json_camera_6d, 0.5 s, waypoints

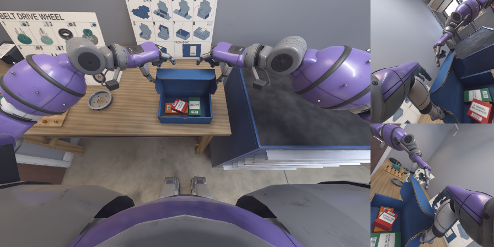R 84 -190 450, -36 11 93, -77 -60 -22, 57, tips 15 -4 124, 15 94 125, 7 43 74, -10 40 66. L -79 -190 449, 36 11 92, -77 60 23, 57, tips 15 3 124, 15 -94 125, 6 -43 74, -10 -40 66. Base. Head 0 66. Camera 537, 0 -41 -91
{"right": {"position": [0.084, -0.190, 0.450], "rotation": [-0.532, 0.792, -0.301, -0.769, -0.600, -0.221], "gripper": 0.057, "thumb": [0.015, -0.004, 0.124], "index": [0.015, 0.094, 0.125], "middle": [0.007, 0.043, 0.074], "ring": [-0.010, 0.040, 0.066]}, "left": {"position": [-0.079, -0.190, 0.449], "rotation": [0.529, 0.792, -0.304, -0.767, 0.600, 0.228], "gripper": 0.057, "thumb": [0.015, 0.003, 0.124], "index": [0.015, -0.094, 0.125], "middle": [0.006, -0.043, 0.074], "ring": [-0.010, -0.040, 0.066]}, "base": [0.000, 0.000, 0.000], "head": [-0.001, 1.149]}

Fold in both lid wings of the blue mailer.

{"right": {"position": [0.076, -0.182, 0.458], "rotation": [-0.458, 0.799, -0.390, -0.846, -0.526, -0.084], "gripper": 0.036, "thumb": [0.015, 0.013, 0.125], "index": [0.015, 0.080, 0.127], "middle": [0.007, 0.043, 0.072], "ring": [-0.010, 0.040, 0.063]}, "left": {"position": [-0.073, -0.182, 0.459], "rotation": [0.459, 0.799, -0.389, -0.845, 0.528, 0.087], "gripper": 0.048, "thumb": [0.015, -0.004, 0.125], "index": [0.015, -0.087, 0.126], "middle": [0.006, -0.044, 0.073], "ring": [-0.010, -0.040, 0.066]}, "base": [0.000, 0.000, 0.000], "head": [-0.001, 1.148]}
